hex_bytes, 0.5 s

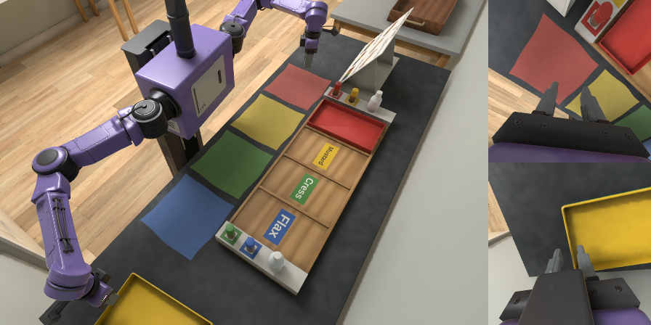R -401 868 146, 0 100 1, 88 0 -48, 30. L 257 808 1077, 0 100 0, -12 0 -99, 44. Base. Camera 1800, -2 83 56, 100 3 0

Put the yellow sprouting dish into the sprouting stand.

80480295A7F87E4802C5C80080080080080080088B800800800
